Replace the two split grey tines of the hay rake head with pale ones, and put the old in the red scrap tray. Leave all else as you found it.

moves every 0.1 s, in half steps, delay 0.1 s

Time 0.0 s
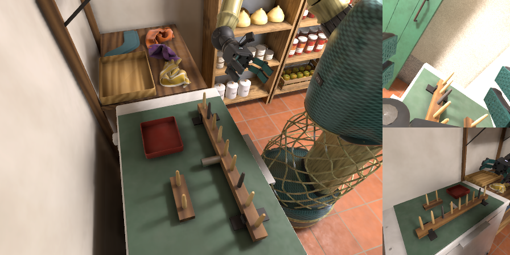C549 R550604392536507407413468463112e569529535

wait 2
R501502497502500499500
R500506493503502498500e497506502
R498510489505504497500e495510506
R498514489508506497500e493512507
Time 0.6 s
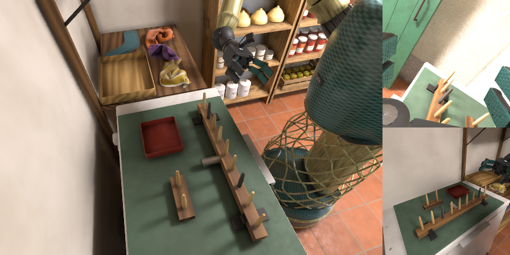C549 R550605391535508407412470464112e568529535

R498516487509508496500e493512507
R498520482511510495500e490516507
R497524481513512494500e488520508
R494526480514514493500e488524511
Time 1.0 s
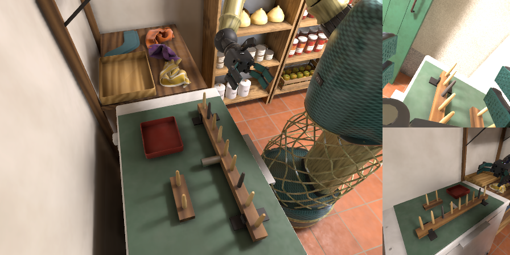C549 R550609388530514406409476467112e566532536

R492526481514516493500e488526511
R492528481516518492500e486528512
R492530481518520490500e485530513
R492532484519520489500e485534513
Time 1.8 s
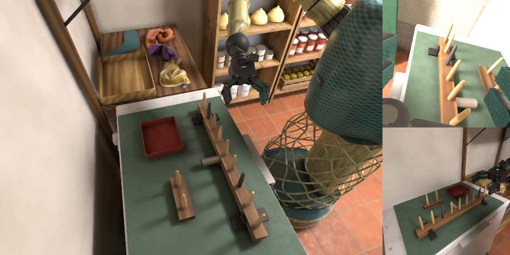C549 R546623381505537407400495493112e560546541

R486528505518530488500
R485526510519530489500e487540513
R483524514519530489500
R484520518518532490500e490540514
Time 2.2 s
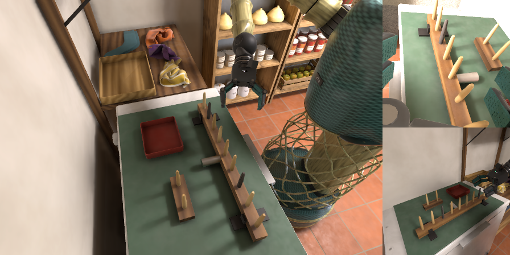C549 R542629383489550414401503514112e556556545

R484520526516532492500e490550517
R484518533516534492500e491546518
R485514535516534492500e492542513
R485512535514532493500e493540514
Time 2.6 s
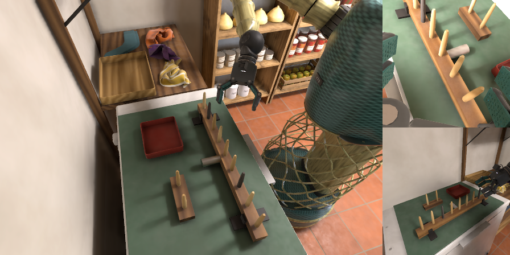C549 R538633389473561426408507539112e555565548

R485508539513532494500e495538513
R486506543513532494500e496536515
R489506544512530497500e496536508
R490504543511530498500e497532509
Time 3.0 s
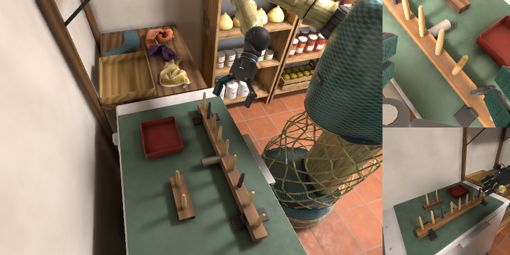C549 R535634399460569440421506561112e554573551

R492502542509528496500e497530507
R493502539509524496500e497526507
R493500536508522497500e498524504
R496500534507520500500e499520506
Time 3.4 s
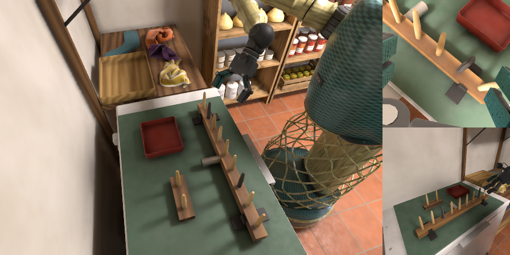C549 R533635408451574454434504575112e553580554

R497500531507518500500e499516506
R497500524504516499500e498514504
R498500518504512499500e497512499
R499498513503508501500e499506503
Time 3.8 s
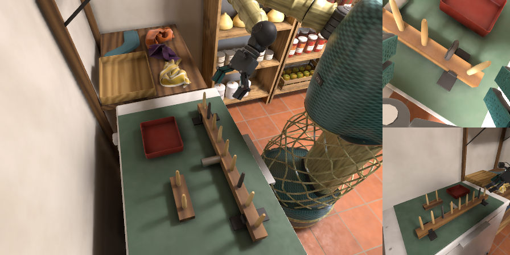C549 R532635414446576463445501583112e553584555

R498498508502504499500e501504502
R501500504502502499500
hold
hold
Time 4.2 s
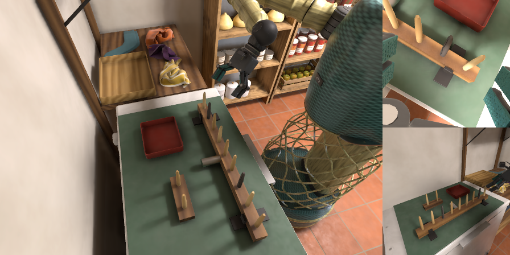C549 R532635416445576466447500585112e553585556

R495508496500500500460
R491518494500500500460
R487522492500500500460
R486522490500500500460
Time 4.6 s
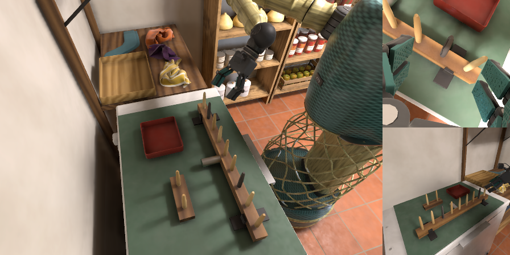C549 R531637415445577466447500585072e553586555

R486524490500500500475
R487524492
R487524492
R486526490
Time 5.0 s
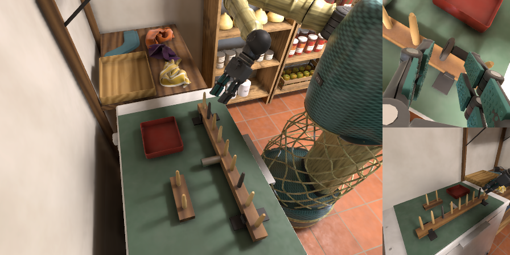C549 R528642413445577466447500585042e551589553

R479532487
R472540483498500501496
R469544480e486536483
R470544481500500500496e487532480
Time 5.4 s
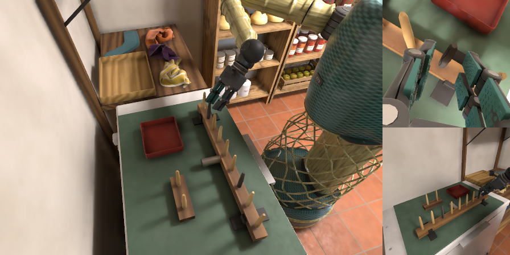C549 R523650410445576466447500585038e549594551

R473538482e488526482
R478532486501500502495e490522485
R484518491
R494510495
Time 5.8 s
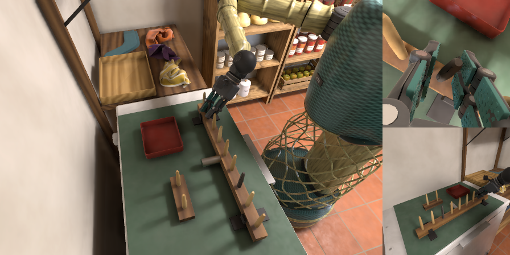C549 R517658407445576466447500585029e546600547

hold
hold
hold
R500500500500500500472
hold
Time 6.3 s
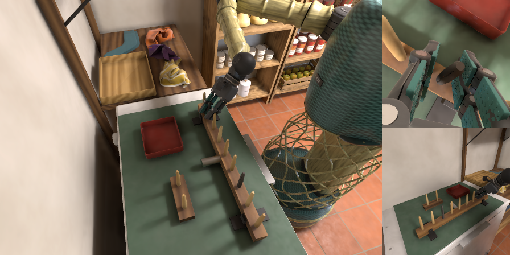C549 R517659407445576466447500585029e545601546

hold
hold
hold
hold
R500484500
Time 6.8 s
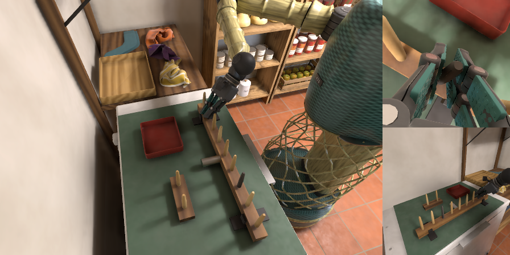C549 R517659407445576466447500585013e546601546

R500466500
R502450499
R498438497501500497500
R481430493506498491500e500450490
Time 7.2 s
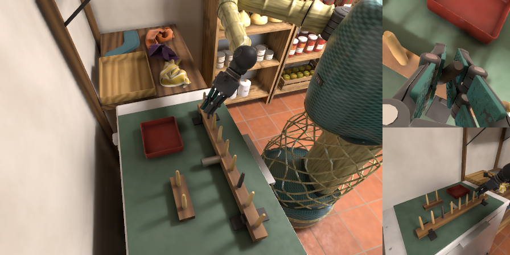C549 R517651407445576466447500585013e546596546

R462430490510498483500e495448475
R445456487518498476500e487456463
R434486484520496472500
R430502482520496469500
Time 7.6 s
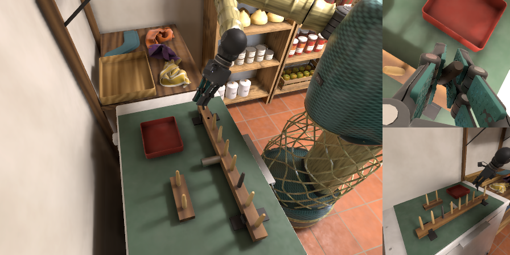C549 R508639404457586473446499584013e545586541

R431506484520496469500
R433508483521496471500
R433510483523498473500e472502415
R433510483521498471500e472508408
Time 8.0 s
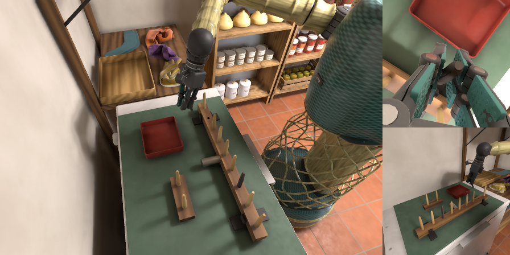C549 R492641401480597487443499582013e539583526

R433514483520496472500e475510406
R434524484521496474500e476516398
R436538483521496474500
R442554486519498475500
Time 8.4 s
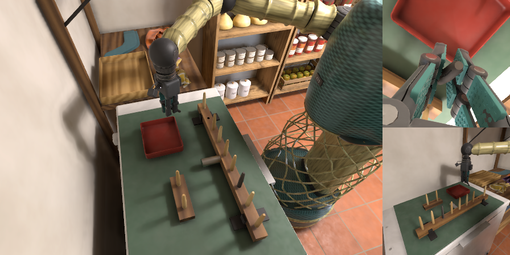C549 R478645397503600502440500580013e534586506

R452564489517498479500
R467556494511498488500
R479542495508498494500
R492522498
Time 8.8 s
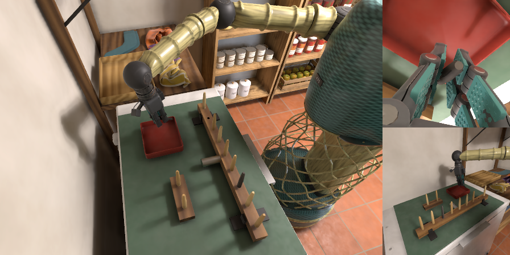C549 R469657395517598512439501579013e531594486

hold
hold
hold
R500516500
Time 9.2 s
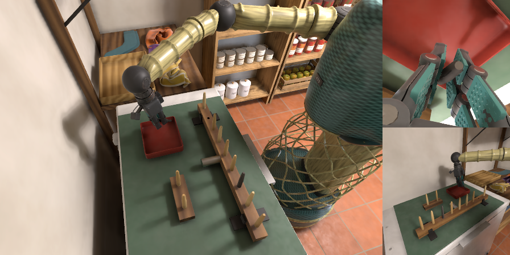C549 R468659395517598514439500579013e531595483

R500532500
R500542500
R498540501
R500526500
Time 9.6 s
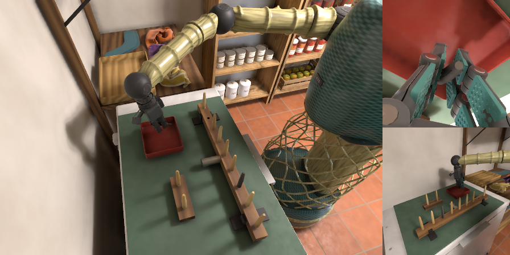C549 R468666395517598514439500579013e531598483

R500512500500500500517
hold
hold
R502500499
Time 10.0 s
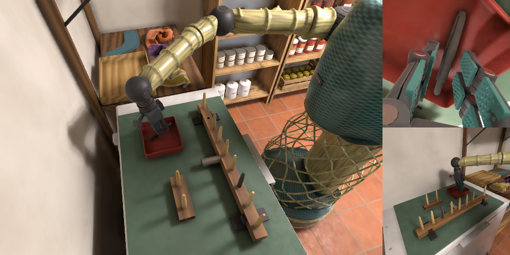C549 R468668395517598514439500579030e531600482

hold
hold
hold
hold
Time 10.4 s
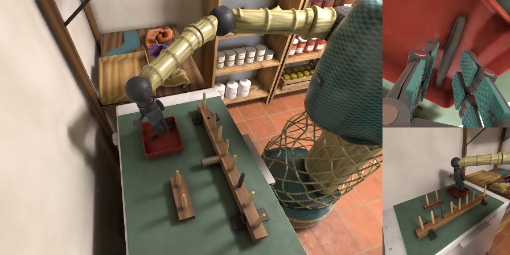C549 R468668395517598514439500579030e531600482

R500484500498500504500
R500466500495500506503
R500436500490502514500
R503418493486502519500
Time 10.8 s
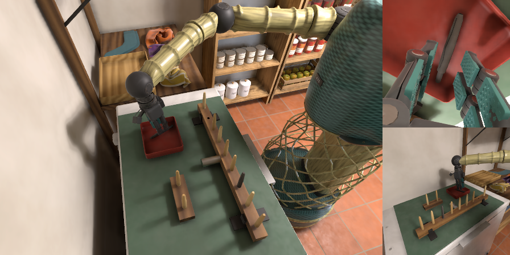C549 R468664395514598511439500579033e531598485

R512416475482502524500
R525434454479502526504e505468540
R534458436480502528500e505482528
R542476423480502528500
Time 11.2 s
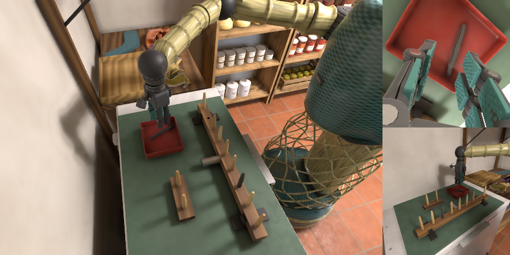C549 R471647388495600497440499580037e532588494

R548486417479502526500
R550490413477502527503
R550492413479502529500
R550492413479502529500
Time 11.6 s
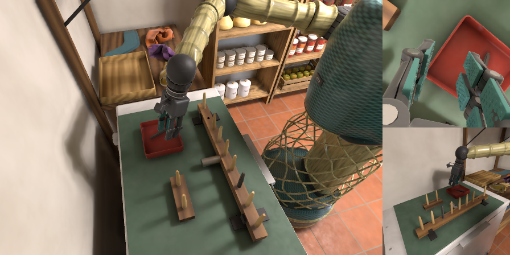C549 R481644370474595483442499581040e533585495

R550492413479502529500e498500472
R550498413479502526500e498506468
R548512417479502526500
R542522423481502525503
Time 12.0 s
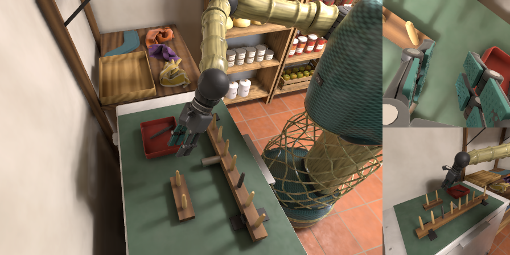C549 R492643351455584470444500583040e532584489

R533524442486500519503
R520520465493500512500
R509512484496500505500
hold
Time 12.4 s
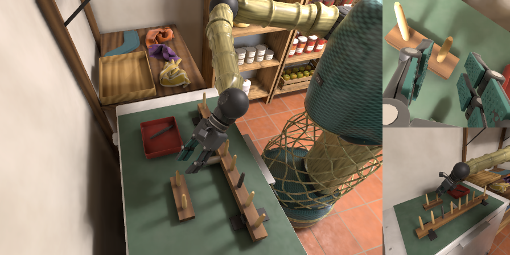C549 R498648340445575463444500583043e532586481

hold
hold
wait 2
R495508496
R488518489500500500497
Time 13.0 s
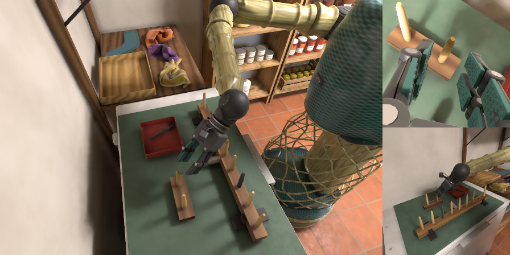C549 R498648340445575463444500583043e532587481

R478532481
R470540477500500500495
R471540479
R474534484498502501497
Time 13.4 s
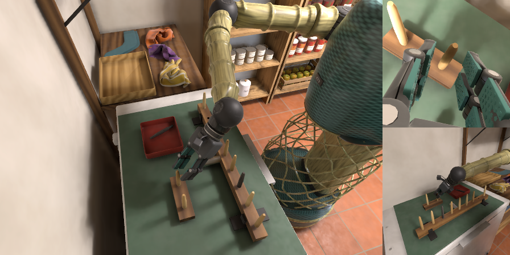C549 R494654337445575463444500583037e532591477

R481528486
R482522488500500500494
R487516492
R495508496
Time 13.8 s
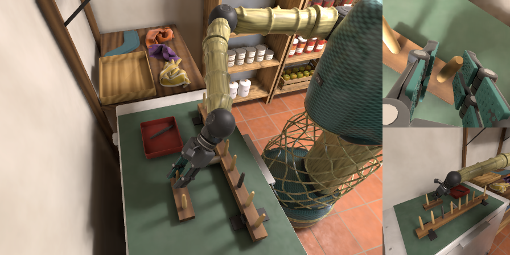C549 R489661333445575463445500583028e531596473

R499502498
R500500500
R500500500500500500472
hold
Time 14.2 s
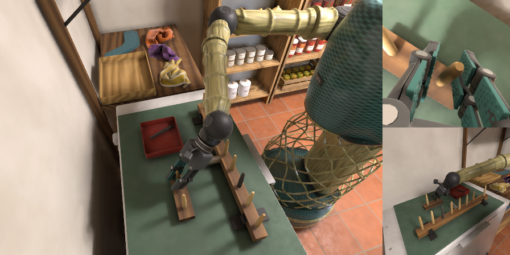C549 R488662333445575463445500583028e531597472

hold
hold
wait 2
R500486500
R500468500
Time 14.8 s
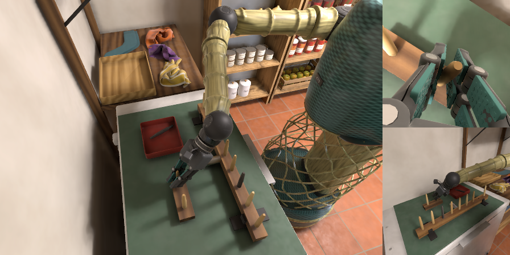C549 R488662333445575463445500583013e531597472

R501450502
R501438502
R501422509e503462512
R506414523e504458531
